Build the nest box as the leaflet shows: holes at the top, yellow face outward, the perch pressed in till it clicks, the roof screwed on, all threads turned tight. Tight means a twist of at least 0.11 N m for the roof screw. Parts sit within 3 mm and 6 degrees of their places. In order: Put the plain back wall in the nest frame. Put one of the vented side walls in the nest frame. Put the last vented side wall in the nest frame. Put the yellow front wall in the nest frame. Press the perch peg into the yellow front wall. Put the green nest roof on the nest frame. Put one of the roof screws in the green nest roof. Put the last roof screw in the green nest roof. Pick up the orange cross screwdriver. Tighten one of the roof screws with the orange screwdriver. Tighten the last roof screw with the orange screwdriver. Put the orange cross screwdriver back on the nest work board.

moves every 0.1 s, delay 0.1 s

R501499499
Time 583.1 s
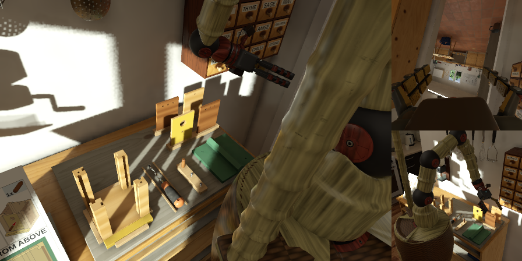C543 R574599432590539520469525592132e535479376

B499499504
B498496513
B496493526
R503498498 B494489540
B492486552
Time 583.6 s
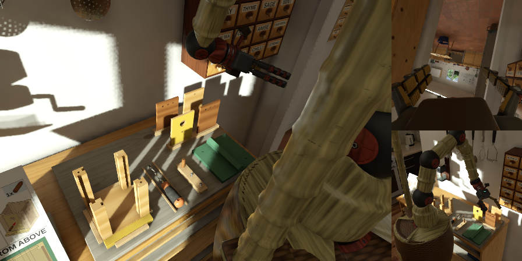C543 R569599431589539526463525589132e534478372

B491483562
B490481570
B489479576
B489478579
B489478580
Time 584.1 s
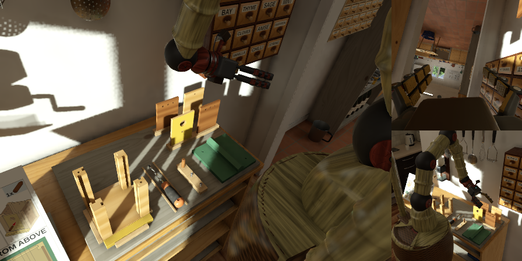C543 R551599425581539545444525579132e530478362

B489478578
B489480574
B490482567
B492484558
B493487548
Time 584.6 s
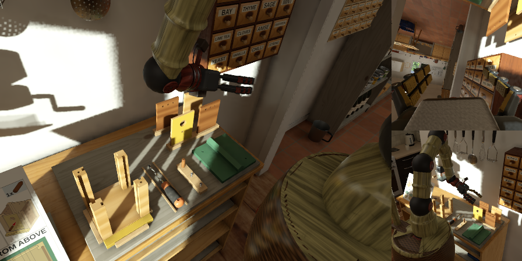C543 R532599413565539565424525560132e529479345

B495490535
B497494521
hold
hold
hold
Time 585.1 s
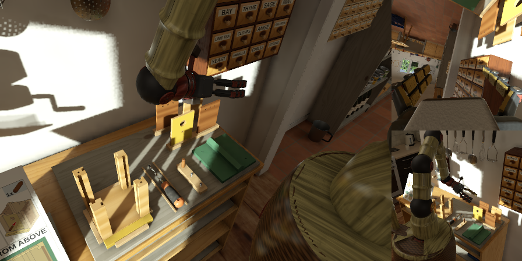C543 R527599409560539570420525555132e529479341

R496501508504503507460 B500500500
R489504517509507516460
R484505522514512524460
R482504523517515530500
R482503521519516533460
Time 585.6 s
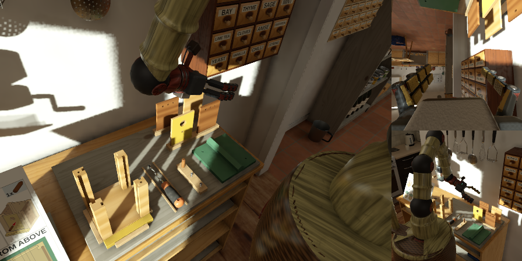C543 R521601416559544568425497567124e529480344

R483501518519517533460
R485500516517519532460
R485499516517520533460
R486500515516521532460
R487500514516522532460
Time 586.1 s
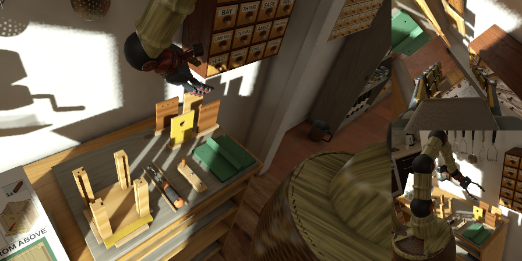C543 R511602425550558564477438575075e533480348

R487500514515523531462
R487500514515524531500
R488501514514525531500
R488501514513525530500
R489501514512526530500
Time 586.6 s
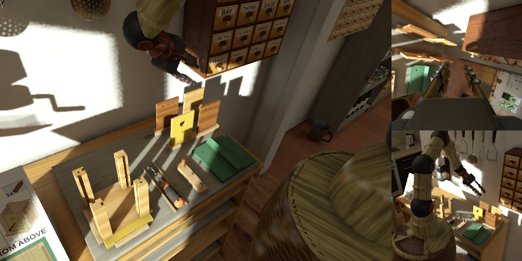C543 R504603432543569559540427556037e536480350

R488501514512527530500
R489502514511529529500
R489504514510530528500
R489505515509530528500
R489505515509530528500
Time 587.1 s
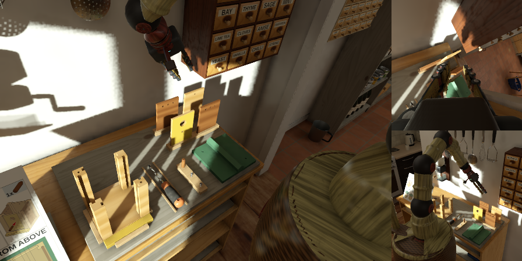C543 R496606440532579552592460504037e538482355

R490506516508531527500
R491508517507532527500
R491512518506532526500
R493515519505532525500
R496521519504531523500
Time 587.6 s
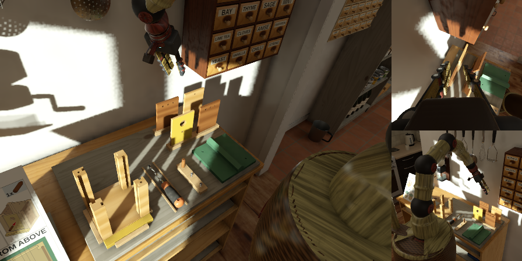C543 R490612449521587545585506448037e539487362

R500524518503529521500
R505526513502520514500
R509523510501510508500
R509518505
R507511503
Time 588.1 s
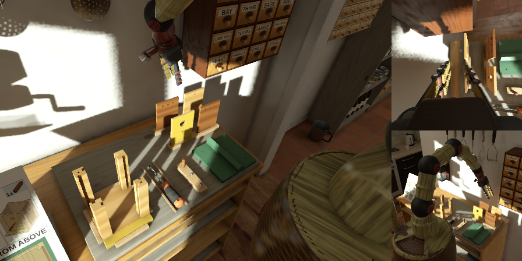C543 R492624456515590541562524425037e539495369

R504504501
R502501499
hold
hold
hold
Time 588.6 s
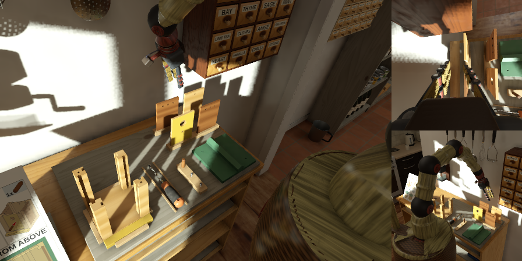C543 R493626456514590541562524426037e539495369

hold
R502497499
hold
hold
R501498499
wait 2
R508504503498501499500
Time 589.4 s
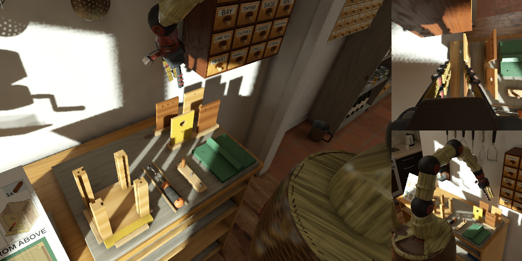C543 R493625456514590541562524426037e539495369

R515509506495501497500
R521514510493501496500
R523515512493501496500
R524516511492502495500
R524516510492502495500
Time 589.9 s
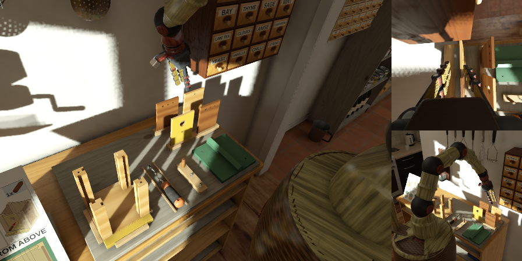C543 R501632461521592532562513423037e539499376

R520517509494501496500
R518519507495501496500
R511519505
R506520502499500499464
R503516500
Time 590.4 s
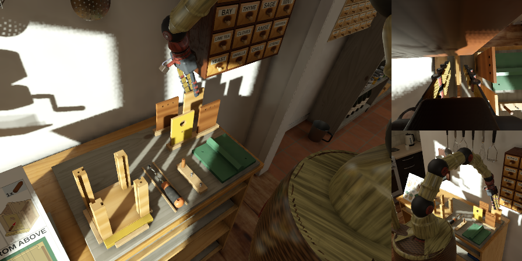C543 R509642466528593523561501421037e539509385

R502510499
R501504499
hold
hold
hold
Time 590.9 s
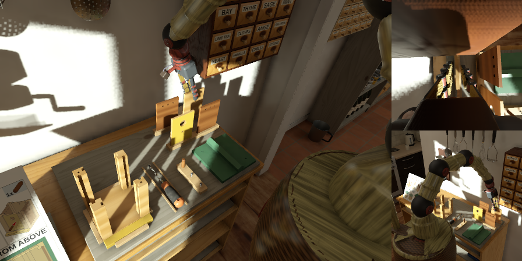C543 R510647466528593523561501421013e538512386

hold
hold
hold
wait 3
R500497498
hold
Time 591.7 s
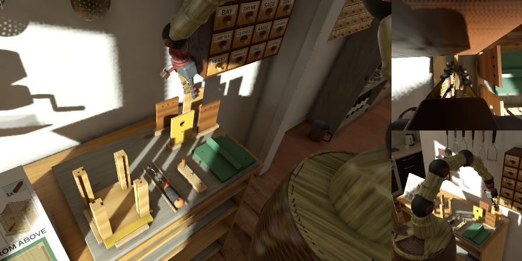C543 R510647466528593523561501421008e538513386

hold
hold
R500488499
R500479497
R500478489
R500485478
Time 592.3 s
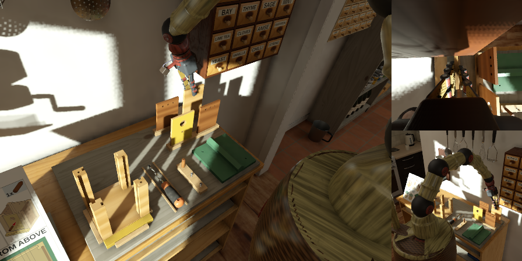C543 R509642466528593523561501421008e539510385

R496486467
R490480462499499500500
R484469464497494499500
R479458472494487499500
R477451479490480500500
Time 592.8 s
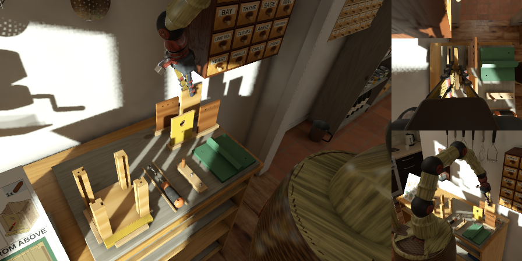C543 R505631449527594523566500425008e539498375

R477449483488475500500
R477448485486469500500
R477449483486465501500
R479451480486462502500
R481455476487461503500
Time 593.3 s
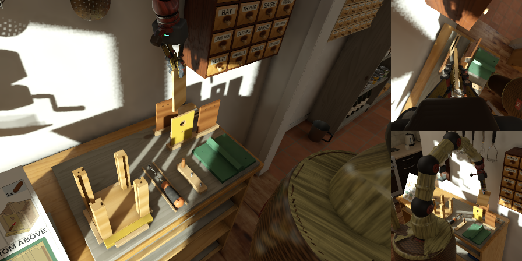C543 R492604439516598514596488476008e544480364

R483459473488460504500
R484463470489460504500
R486469466490460505500
R485473464491460506500
R484479462492459507500
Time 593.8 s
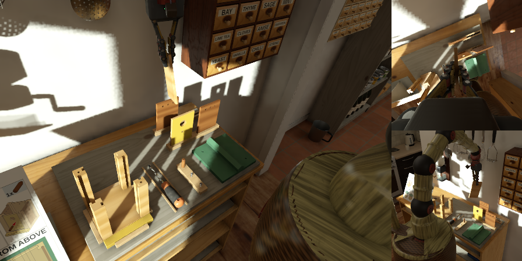C543 R485587422503600504589496546008e551469354

R483483460493459508500
R483489459494459509500
R481493458495460509500
R478498458496460510500
R475501458497460512500
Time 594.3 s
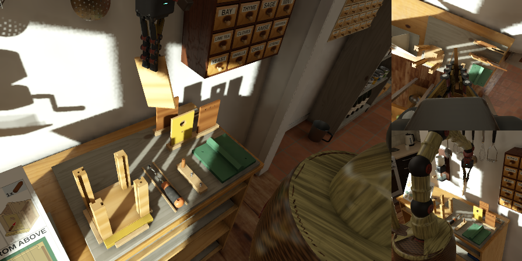C543 R475582401491599493536510593008e554465346

R474506458499459513500
R472509458500460513500
R470514457501462513500
R468517457501464514500
R468521459502468513500
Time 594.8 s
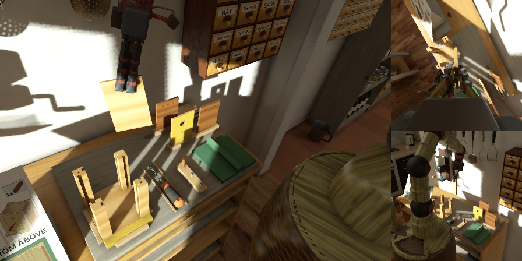C543 R462588381480596483473511596008e552466342

R470524463502473512500
R476526470502479510500
R483525479501486507500
R491519489501492505500
R497513497
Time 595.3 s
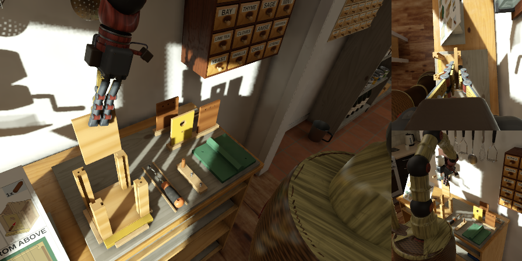C543 R449602364472593477437501578008e543473340

R501506500
R502501500
hold
hold
hold
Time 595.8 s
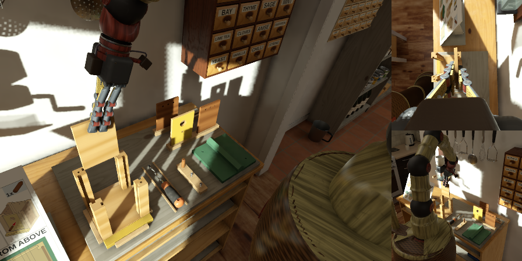C543 R449604364472593477437500577008e542474341

hold
R502498501
R503498502
hold
hold
hold
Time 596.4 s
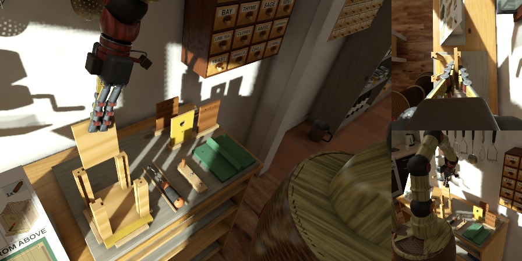C543 R450604364472593477437500577008e542474341

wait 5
R497500501500501500500
R494501503500502500500
R495501502
hold
hold
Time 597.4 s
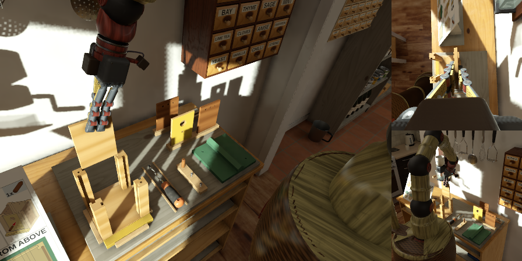C543 R447605365472593477438500579008e540475341

hold
hold
hold
R501500501
R502501501500500499500
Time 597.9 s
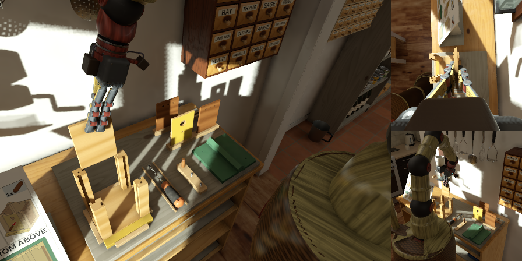C543 R447605365471593477438500579008e540475341

R502502501
R502502500
R502503500
R502503499
hold
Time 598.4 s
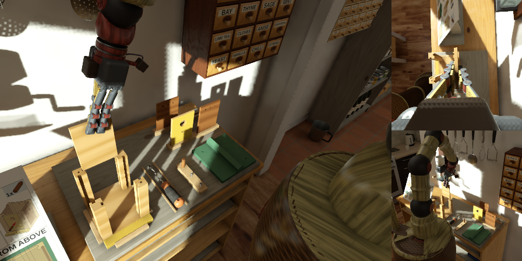C543 R447607365472593477438501579008e540476342

R502499500
hold
hold
R502499500
R502504500e497509502
R502511500e497516501
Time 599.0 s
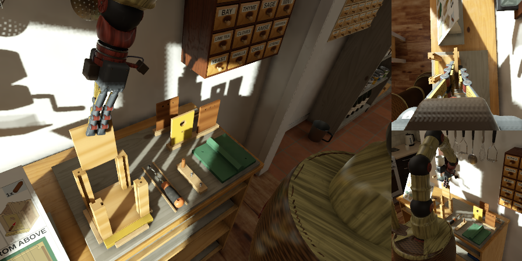C543 R447608365472593477438501579008e539477342

R502519500e497523502
R502523500e495526502
R502526500e494528503
R502525500e495527503
R502522500e496526502
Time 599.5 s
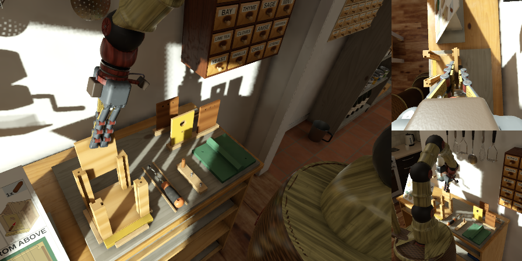C543 R447621365472593477438501579008e539489342

R502519500e497525501
R502520500e496526502
R502520500e496525502
R502520500e496525502
R502520500e496525502
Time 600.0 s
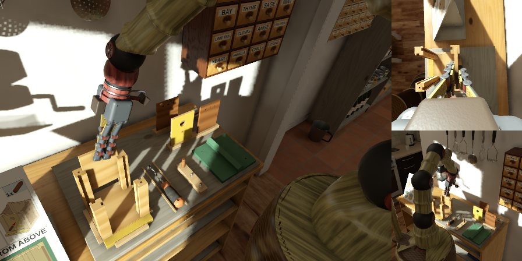C543 R447633365472593477438500579008e539501342

R502521500e496525502
R502520500e496525502
R502517500e497523501
R502513500e498521500
R502506500
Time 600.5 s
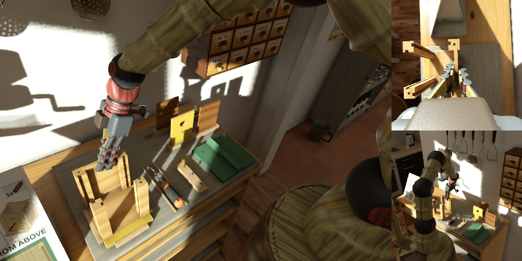C543 R448643365472593477438500579008e539512342

hold
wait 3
R501499500500500500516
hold
hold
hold
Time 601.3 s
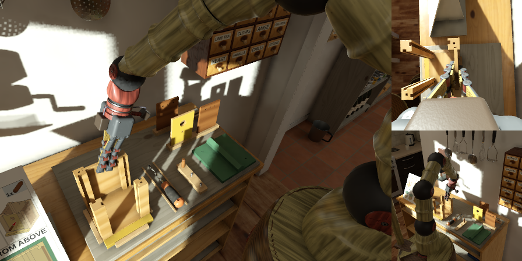C543 R448643365472593477438501579008e539513342

hold
hold
hold
hold
hold
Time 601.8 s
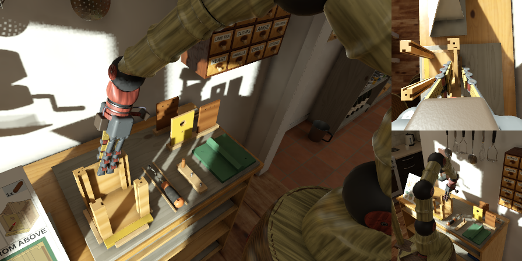C543 R447644365472593477438501579024e539513342

R502498500
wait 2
R502487501
R503475501501500500512
R504465505
R508463510502501500500
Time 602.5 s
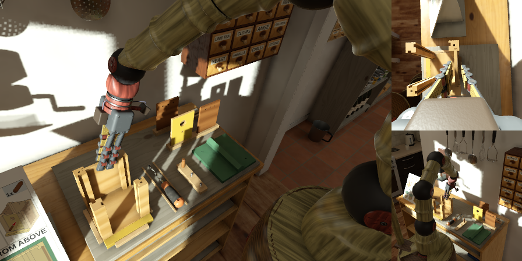C543 R448636366472593478438500579024e543509340

R513463524506501502500
R519466537511502503500
R524474547515502504500
R525480552517503505500
R526488553518503505500
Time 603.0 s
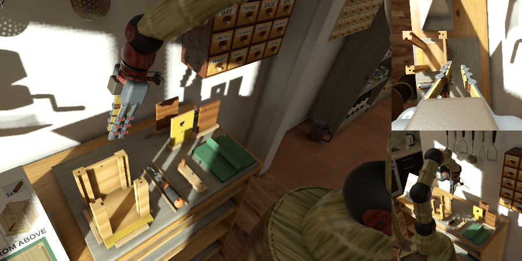C543 R457620385465594497442480579028e556500338

R527491554517503504500
R527493555512502502500
R527495555507501500500
R527499555502500498500
R528501554497499496500
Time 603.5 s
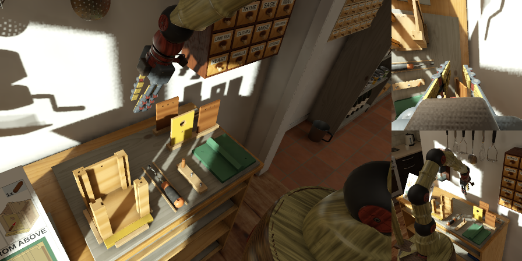C543 R469618414461591514445465576036e562500343

R528503554492499494500
R528506553489499493500
R527514550489499494500
R524521544491498495500
R518528532494499496500
